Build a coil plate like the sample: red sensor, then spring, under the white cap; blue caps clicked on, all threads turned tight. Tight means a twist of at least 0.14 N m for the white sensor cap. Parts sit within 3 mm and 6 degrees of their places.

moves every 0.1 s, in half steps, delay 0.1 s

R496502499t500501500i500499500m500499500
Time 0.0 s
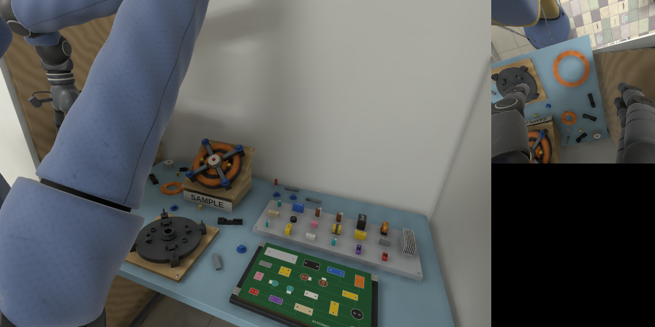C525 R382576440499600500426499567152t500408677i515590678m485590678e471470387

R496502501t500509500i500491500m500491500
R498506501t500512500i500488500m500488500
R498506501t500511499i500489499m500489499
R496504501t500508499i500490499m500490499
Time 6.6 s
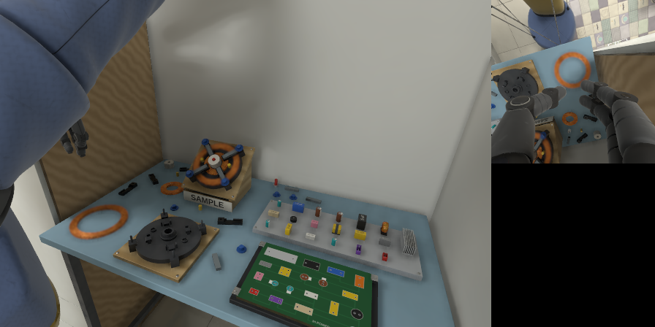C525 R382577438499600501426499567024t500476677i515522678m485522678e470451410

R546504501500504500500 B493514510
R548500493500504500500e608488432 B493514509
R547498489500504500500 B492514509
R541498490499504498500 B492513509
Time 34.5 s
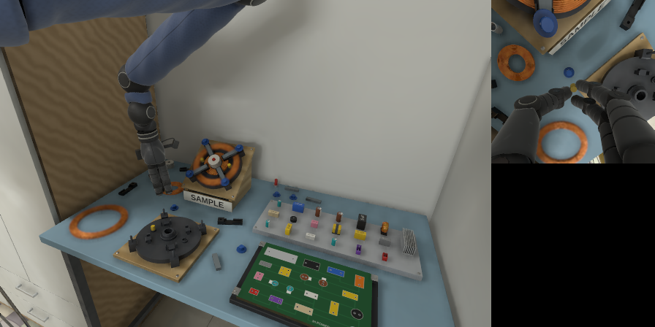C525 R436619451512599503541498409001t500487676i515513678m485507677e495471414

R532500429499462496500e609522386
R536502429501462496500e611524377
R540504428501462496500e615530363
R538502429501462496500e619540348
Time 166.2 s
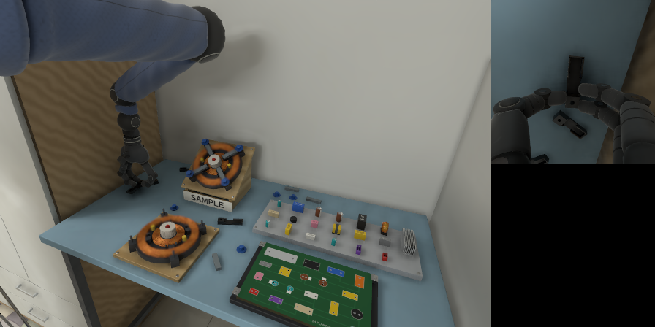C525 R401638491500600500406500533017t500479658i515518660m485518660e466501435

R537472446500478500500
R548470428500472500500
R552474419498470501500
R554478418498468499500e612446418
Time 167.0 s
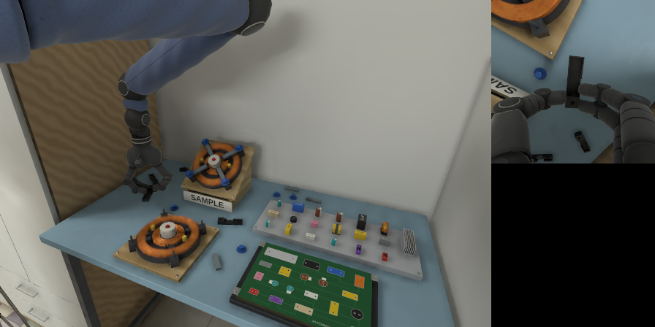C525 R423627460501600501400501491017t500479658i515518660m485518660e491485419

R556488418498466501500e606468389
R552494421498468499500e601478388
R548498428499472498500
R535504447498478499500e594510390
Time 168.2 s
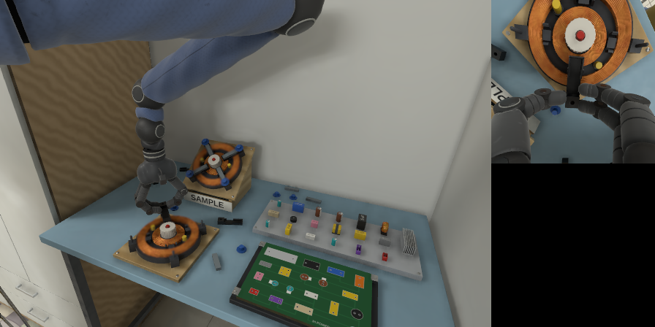C525 R440627435502600501409502459017t500479658i515518660m485518660e512483398

hold
hold
R497502503498502501500
R497504503497502503500
R496504501
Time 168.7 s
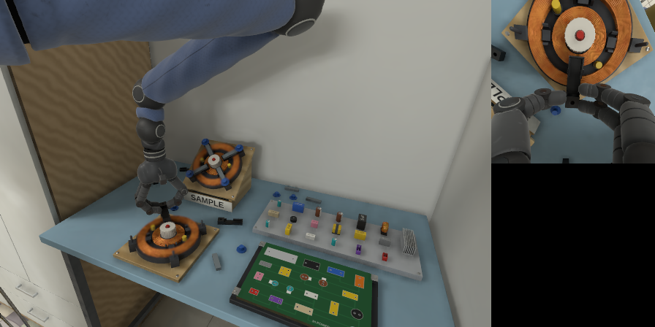C525 R439627435501600501408501460017t500479658i515518660m485518660e511483398

R498506501499500502500
R498508501
R498508501t500504499m500495498
R496508501
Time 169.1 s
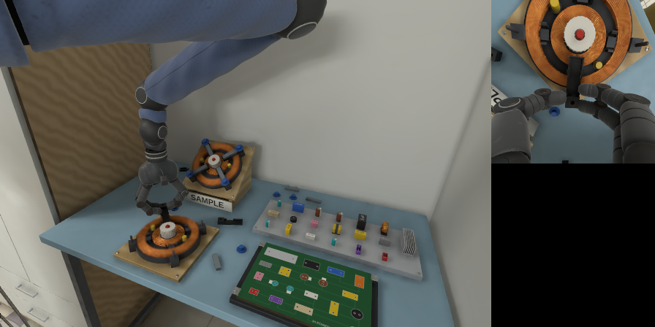C525 R440628435499600500408499460017t500479658i515518660m485518660e512484397

R496510501
R498512501
R498514501
R498514501
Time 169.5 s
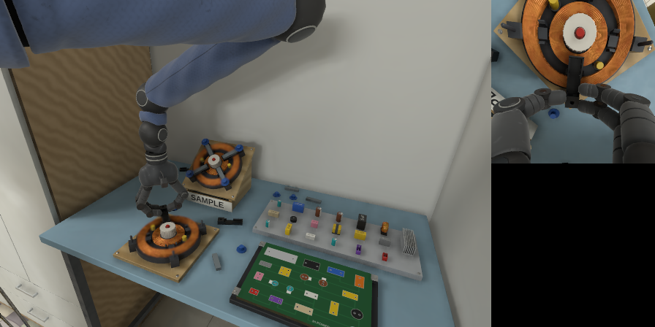C525 R439630435499600500408499460017t500478658i515517660m485518660e512486397

R498512501
R498512501
R498512501
R498510501
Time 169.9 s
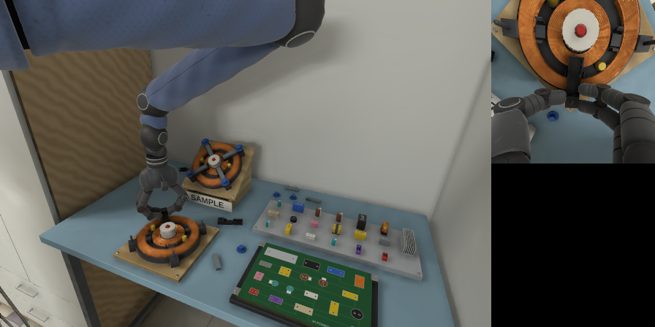C525 R439633435499600500408499460017t500478658i515517660m485518660e512488398

R498506501
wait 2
Rt500503499i500497499m500497499
Rt500501500i500499500m500499500
Rt500499500i500501500m500501500
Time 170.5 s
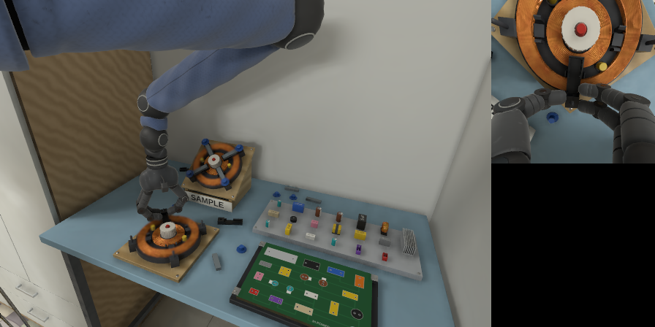C525 R439633435499600500408499460017t500478658i515517660m485518660e512489398

Rt500497500i500503500m500503500
Rt500496500i500504500m500504500
Rt500496500i500504500m500504500
Rt500498500i500504500m500504500
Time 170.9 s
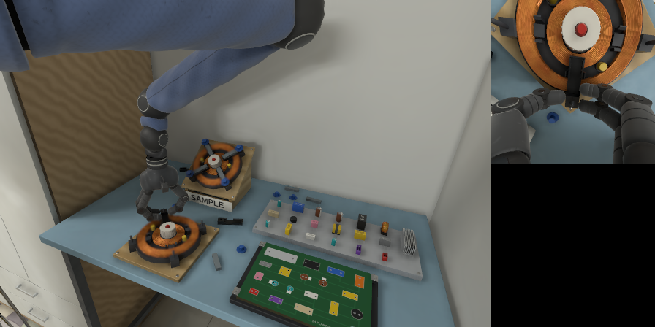C525 R440634435499600500408499460023t500475659i515520660m485521660e512489398

Ri500503500
hold
hold
R496498501
R496492501t500501500
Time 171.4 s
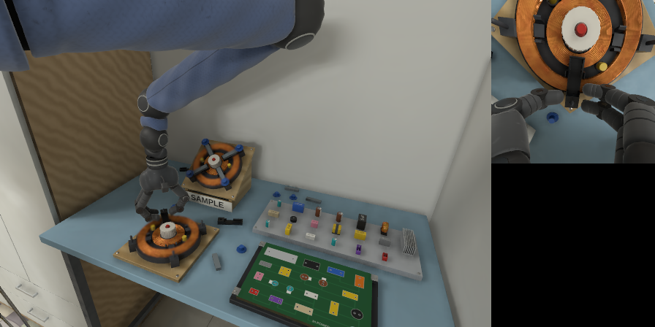C525 R439633435499600500408499460029t500473659i515524660m485524660e512489398

R498484501
R498476501
R498474501
R497482503
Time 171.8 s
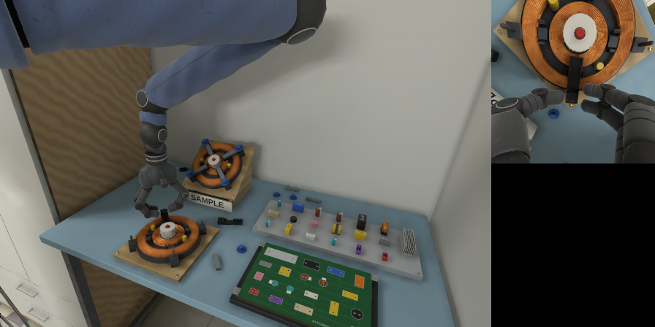C525 R439629435499600500408499460028t500474659i515524660m485524660e512486397

R497490503
hold
hold
hold
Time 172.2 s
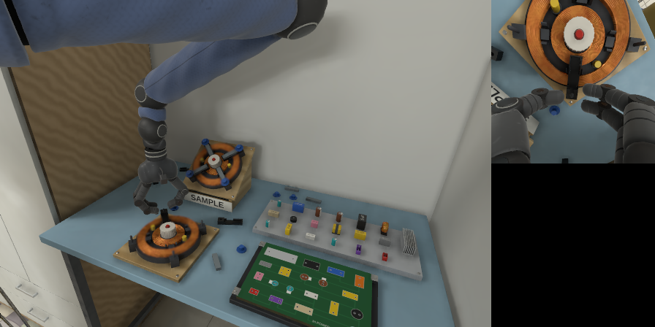C525 R439627435499600500408499460028t500474659i515524660m485524660e513484397

R493502512t500497500i500503500m500503500
R486504531e527500463
R473504560500498500500e512498484
R465506581500496500500e500500500
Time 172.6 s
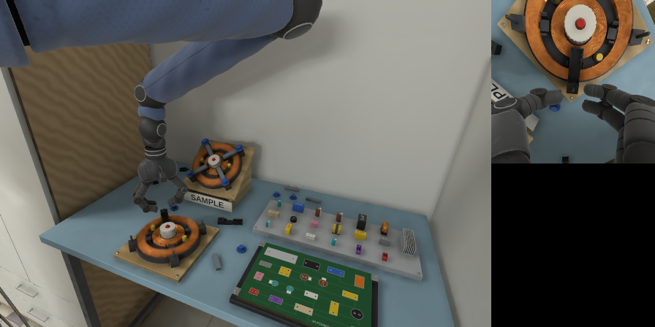C525 R437627439499600500408499460033t500472659i515526660m485527660e511484399

R458506595499494498500e491508511
R458508601e493510510
R456508602502496499500e489512512
R458508601502494499500e489508512
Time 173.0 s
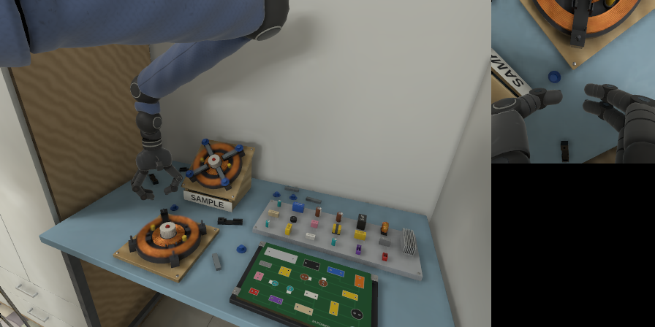C525 R429628460500600499410499457034t500471659i515527660m485527661e499486412

R457512599502494499500e487512512
R458508601502496499500e485508513
R456512600502496499500e480508516
R458514601502496499500
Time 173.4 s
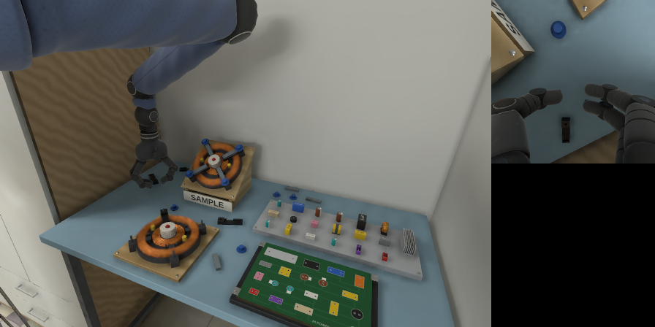C525 R420630482500600499412499453034t500471659i515527660m485527661e484489424

R459518597502496499500
R462522588502496499500
R472520568504496499500
R482520545
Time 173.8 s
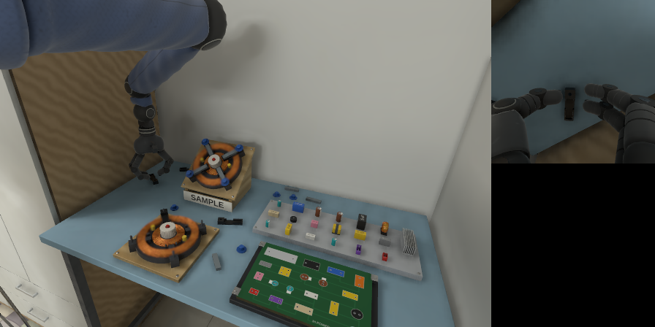C525 R411634502500600499413499451034t500471659i515527660m485527661e467494435

R492518523
R496516507
R500512500
hold
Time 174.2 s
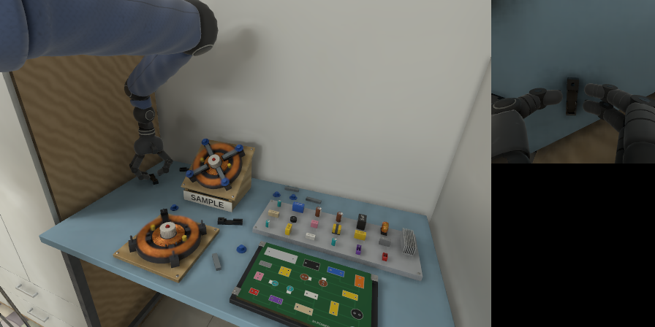C525 R410637506500600500413500450034t500471659i515527660m485527661e462497437

hold
hold
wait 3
R501510498
R504518493
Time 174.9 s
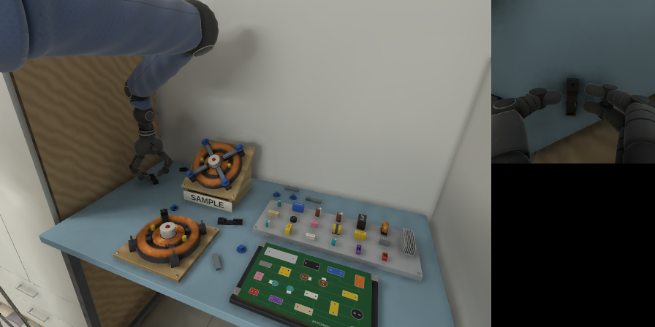C525 R410637506500600501413500450034t500471659i515527660m485527661e462498437

R503526495
R500528500e547502476
R498524501
R498516501
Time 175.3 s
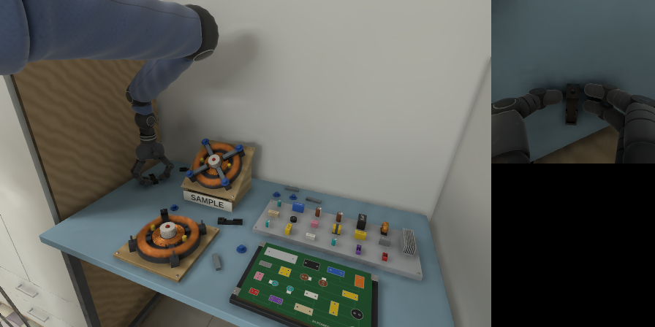C525 R411642505500600500413500450034t500471659i515527660m485527661e462500437

hold
hold
Rt500506500i500496500m500496500
Rt500507500i500495500m500495500
Rm500495500
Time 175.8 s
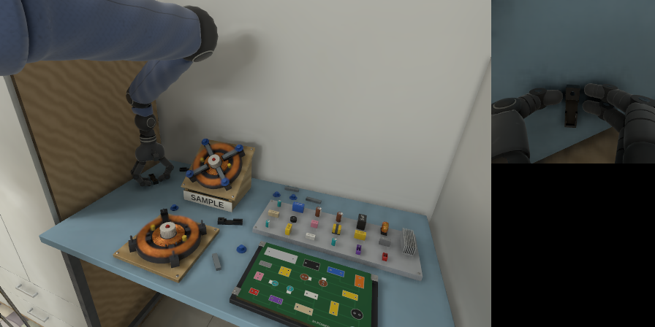C525 R411643505500600501413500450032t500472659i515526660m485527660e462501437

Ri500495500m500495500
Rt500502500i500495500m500495500
Ri500495500m500495500
Rt500497500i500501500m500495500
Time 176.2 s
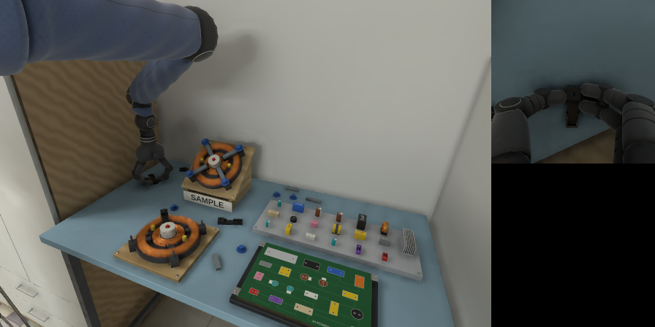C525 R411643505500600501413500450020t500478659i515520660m485520660e462501437

Rt500500499i500499500m500500499
Rt500502498i500498499m500499499
Rt500506498i500496499m500499499
R498502501t500505498m500497499
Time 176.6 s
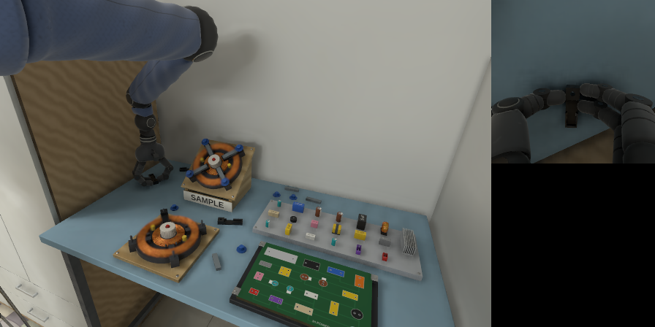C525 R411643505500600501413500450019t500477658i515519660m485519660e462501437

R498496501t500505499i500496499m500496499
R498490501
R498484501i500495498
R498482501m500495498
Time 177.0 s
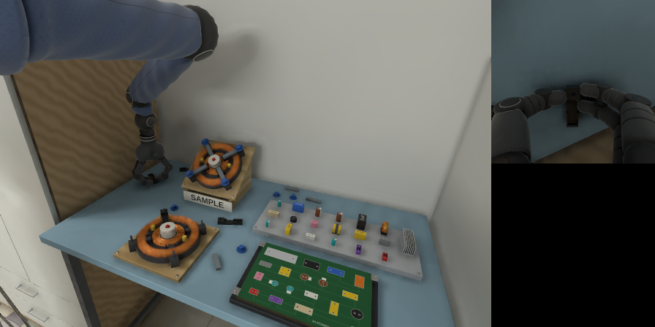C525 R411642505500600501413500450017t500479658i515519660m485518660e462500437

R501488502t500505498
hold
hold
hold
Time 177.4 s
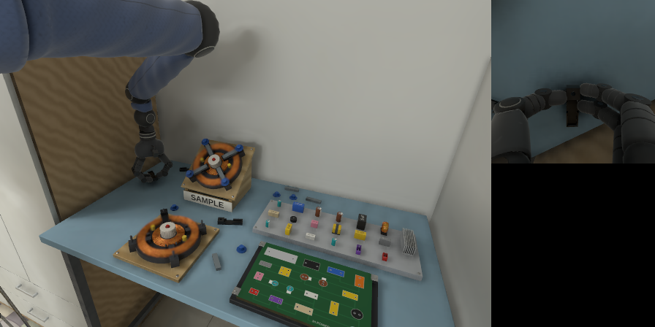C525 R411639505500600501413500450017t500479658i515519660m485518660e463498437

R499494498498496501500
R505484488498494501500
R516478462500484500500
R525478435500474500500
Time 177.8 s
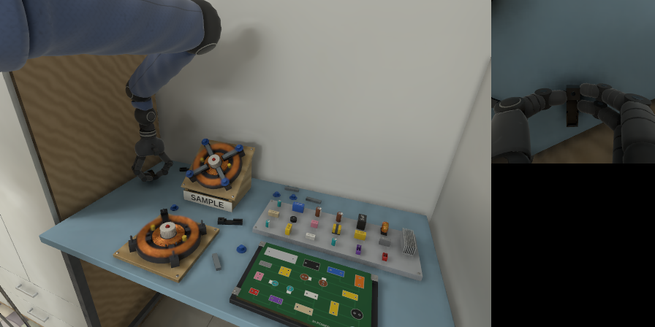C525 R412637503500600500415500447017t500479658i515519660m485518660e464497436

R530476415500466500500
R528480403498462501500e612444427
R528482401496460501500e609446423
R528484401496460501500e606452420
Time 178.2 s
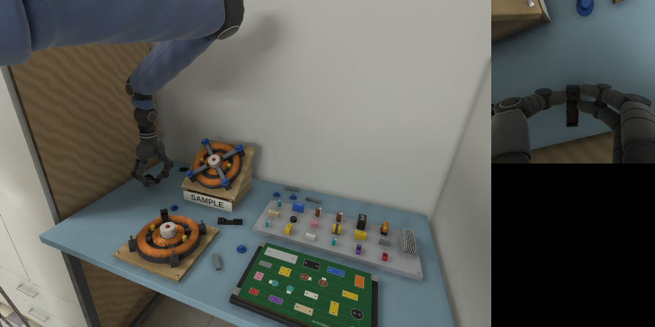C525 R418632484500600501432500427017t500479658i515519660m485518660e477487429

R531486404496462501500e602456419
R535488405496462501500e604458412
R543488411498460501500e615482399
R548490414498460501500e624502386
